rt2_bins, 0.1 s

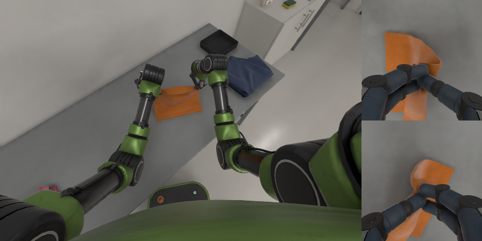R 630 -195 173, 9 0 -100, -86 -51 -8, 0, tips 0 -4 141, 12 6 144, -12 6 144. L 628 17 174, 9 1 -100, 99 6 9, 0, tips 0 3 140, 12 -1 142, -12 -7 145. Base. Camera 96 -12 883, 43 -8 -90, -18 -98 0

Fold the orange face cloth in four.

0 134 128 124 128 129 128 255 128 128 128 128 128 128 128 128 128 133 128 125 128 128 128 255 128 128 128 128 128 128 128 128 128 128 128 128
